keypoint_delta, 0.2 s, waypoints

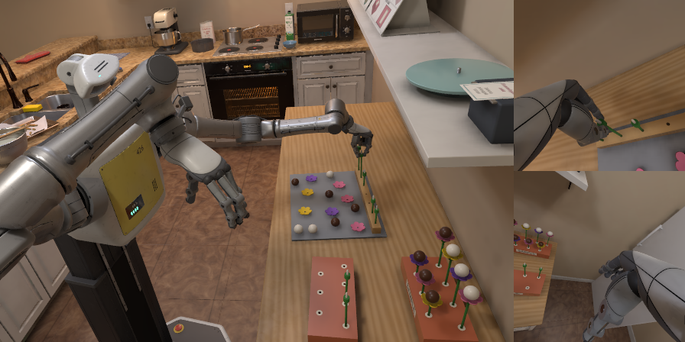R -123 428 578, 0 100 0, 81 0 -59, 104, tips 9 -10 133, 25 112 135, 7 113 135, -11 113 131. L 344 819 1368, 0 100 0, -98 0 -21, 3, tips 16 -37 134, 17 -63 136, 7 -49 67, -11 -46 60. Base. Camera 1776, -6 53 85, 99 11 0

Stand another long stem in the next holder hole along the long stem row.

R500500499499500500500500502t500500500i500500500 L500489500504499500495500498t502484494i503517494m500501501r500500500 B500500500
